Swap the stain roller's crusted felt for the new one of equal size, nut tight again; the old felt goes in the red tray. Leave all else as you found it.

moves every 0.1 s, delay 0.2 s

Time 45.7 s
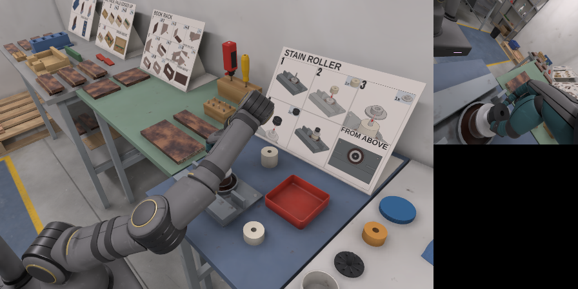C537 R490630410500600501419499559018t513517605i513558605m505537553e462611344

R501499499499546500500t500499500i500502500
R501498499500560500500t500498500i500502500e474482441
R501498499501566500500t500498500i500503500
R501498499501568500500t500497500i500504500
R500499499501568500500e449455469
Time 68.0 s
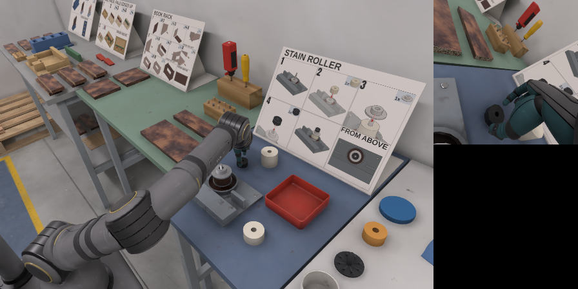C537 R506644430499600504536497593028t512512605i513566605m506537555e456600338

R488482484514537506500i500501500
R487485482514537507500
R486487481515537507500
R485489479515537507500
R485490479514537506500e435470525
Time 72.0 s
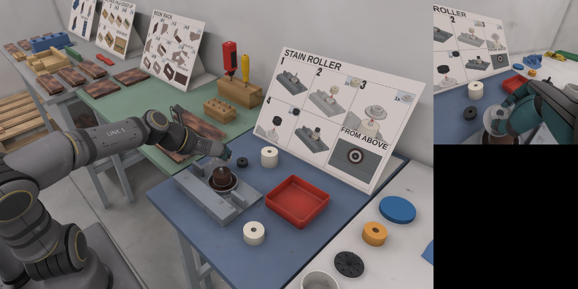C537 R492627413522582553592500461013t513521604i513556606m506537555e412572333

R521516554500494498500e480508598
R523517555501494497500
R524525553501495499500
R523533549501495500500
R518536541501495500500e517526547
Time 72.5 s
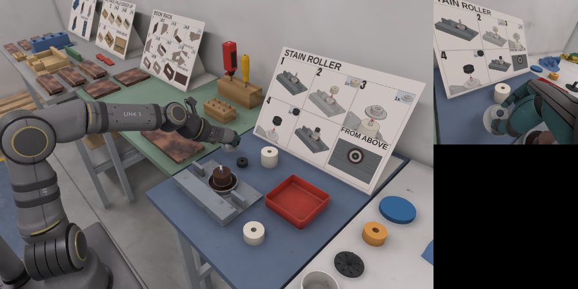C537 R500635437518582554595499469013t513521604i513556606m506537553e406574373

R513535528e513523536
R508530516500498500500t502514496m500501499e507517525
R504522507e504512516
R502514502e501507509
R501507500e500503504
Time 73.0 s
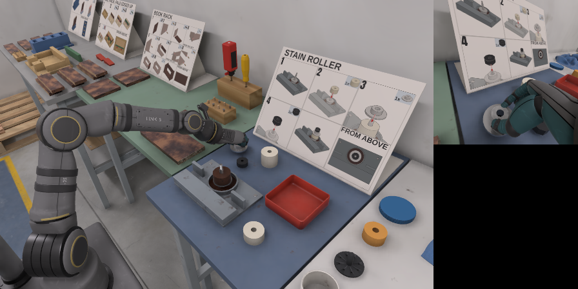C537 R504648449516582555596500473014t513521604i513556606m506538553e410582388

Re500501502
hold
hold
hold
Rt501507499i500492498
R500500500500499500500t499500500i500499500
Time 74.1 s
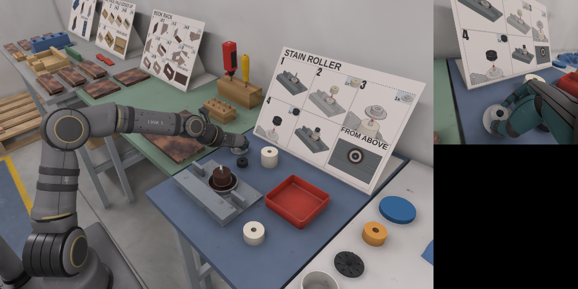C537 R504650449516582555596499473017t513519605i513558606m506538553e410583389

R494480483500502500500t500488500i500513500m500498506
R489476470501504500500t500484500i500517500m500499507
R484474459501505500500t500486500i500514500m499500505
R481475451500505501500m499500504
R480477447500505501500
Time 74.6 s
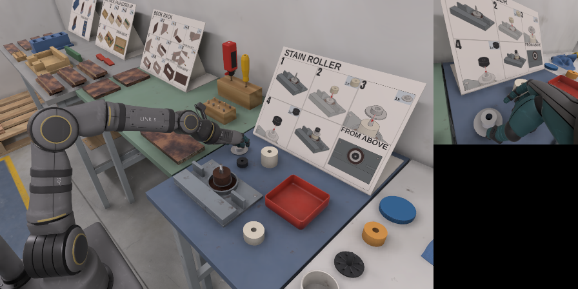C537 R501641441518582555595499470042t513502605i513576606m506536560e405578382

R481481448500505501500t500499500
R482484450500505501500e472490466
R482487453500505501500e468496476
R483489455500505501500
R486494463500504500500
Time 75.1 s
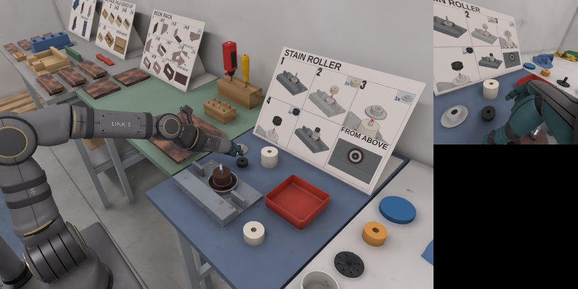C537 R494633420521582553593500463047t513498605i513580606m505536562e394571366

R490503474
R495513485
R498519493
R500517497
hold
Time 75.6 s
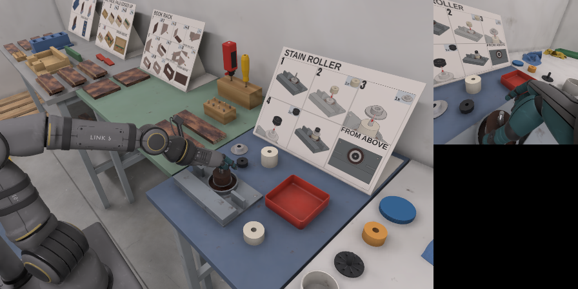C537 R490634409523582553592500460047t513498605i513580606m505536562e387572362

hold
hold
hold
R501504500t500502500i500499500
R501508501t500504500i500497500
R501511501
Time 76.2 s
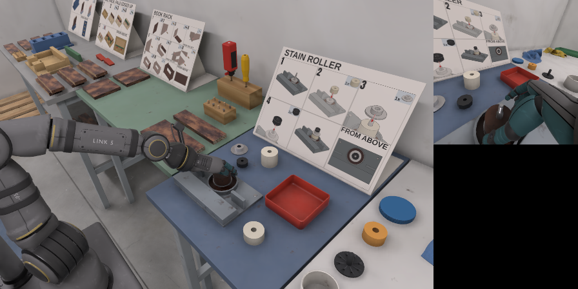C537 R490638409523582553592500460047t513499605i513579606m505536562e388572363

R501510500t500503500i500497500
R501507500500501500500t500503500
Rt500503500i500498500
Rt500503500i500498500
Rt500503500i500498500
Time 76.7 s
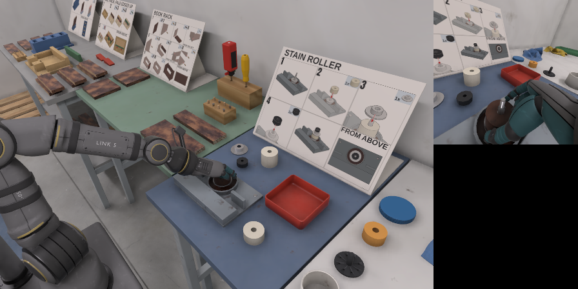C537 R490641409523582553591500460040t513503605i513576606m505536562e389572365

Ri500498500
Rt500503500i500498500
Ri500498500
Rt500503500i500498500
Rt500503500i499497500
Rt500503500
Rt500503500
Rt500503500i500497500
Rt500504500
Rt500499500i500497500
Rt500500499i500500499
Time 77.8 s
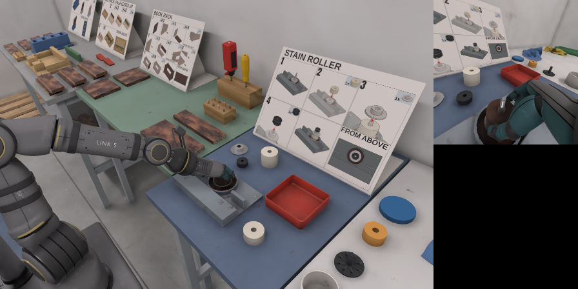C537 R490641409523582552591500459029t513511605i512568606m505536562e389572365

Rt500506499i501495499m500500499
Rt501512499i501491499m501500497
Rt501514498i501488498
Ri501488499m500500497
Rt501515498i501486498m500500497
hold
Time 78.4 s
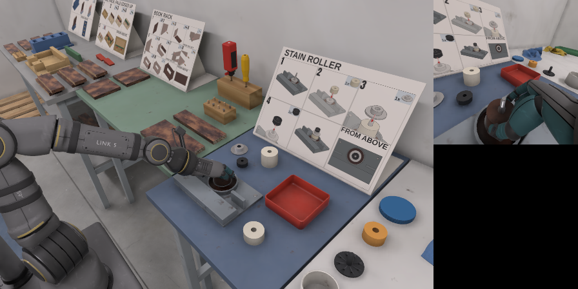C537 R490641409523582552591500459026t513513604i513567605m506536559e389572365

R501498499m500500497
R501493499
R501486499
R501477500m500500498
R501470500
R501466500
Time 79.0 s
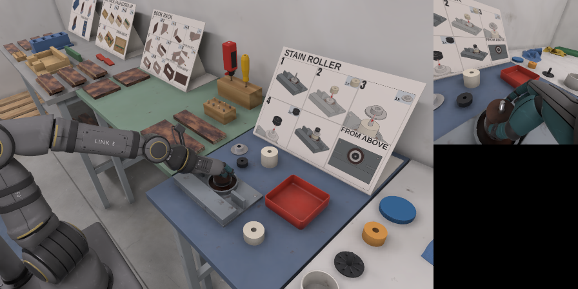C537 R490637409523582552591500459026t513513605i513566605m505536555e388572364

R503467499m500501499
R511475495500503500500
R521484490500506500500
R536495484500510500500
R546503480500513500500
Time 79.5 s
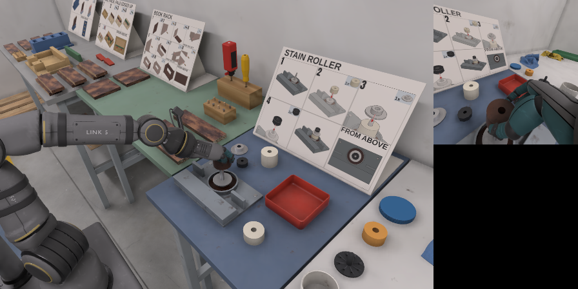C537 R492626408524582552591500458027t513513605i512566605m505537553e386572361

R546507480500513500500e542496500
R540508482500512500500
R534506484500510499500
R536505484501510499500e526505516
R542508481501512499500e526512534
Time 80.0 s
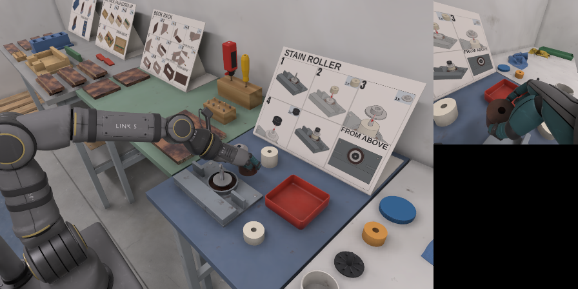C537 R509628401532582547582500443027t513513605i512566605m505537553e400570363

R548513479500514500500e533518542
R553519476500515500500
R551522476500515501500
R541523480500513501500
R528520486500510500500
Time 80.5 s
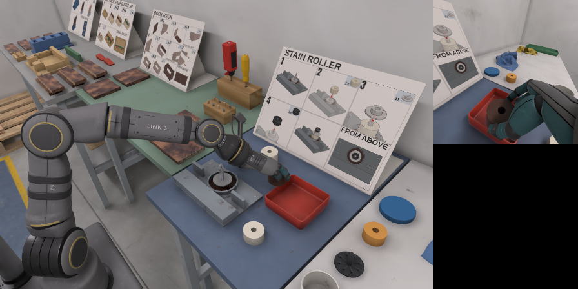C537 R528632394541582540571500429027t513513605i512566605m505537553e412575375

R515513492
hold
hold
R501500500
hold
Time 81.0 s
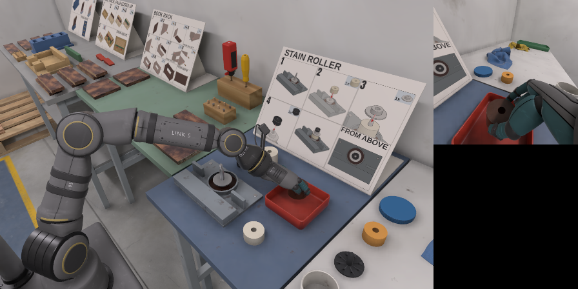C537 R538638389545582536563500422027t513513605i512566605m505537553e423583383

hold
R500503499
R500509499
R500517499
R500522500
R500522499
R501518499
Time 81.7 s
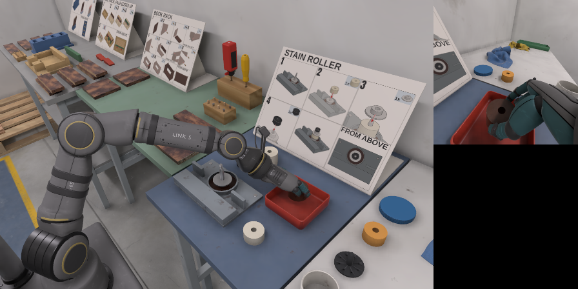C537 R538641389545582536562500422027t513513605i512566605m505537553e423583384

R500512499
hold
R500502500
hold
hold
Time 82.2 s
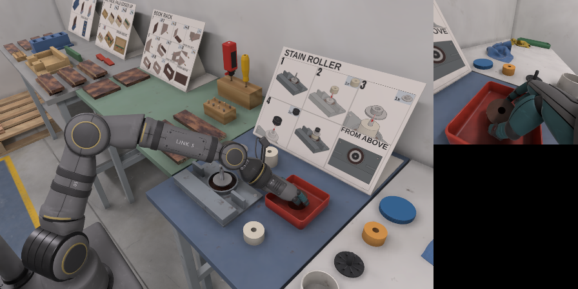C537 R538648389545582536562500422027t513513605i512566605m505537553e425585386

Rt500511498i501490499
Rt500503500i500497500
Rt500499500i500501500
R500498500t500499500i500501500
R500490500t500498500i500502500
R499482499t500498500i500502500
R494479494t500493500i500506500m500500502
R486481488t500489500i500511500m500500505
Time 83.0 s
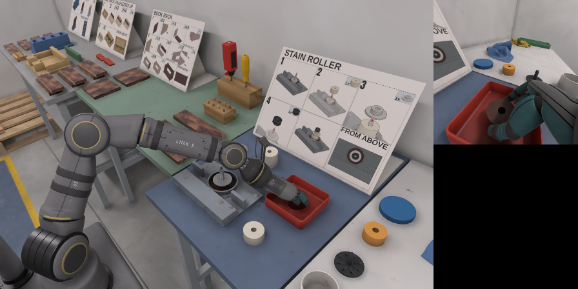C537 R538646389545582536562500422030t513511605i512569605m505537553e424585385

R473485479t500486500i500513500m500499506
R462488472t500490500i501508500m500499506
R454492466500500501500m500500504
R451496463m500500503
R451501463
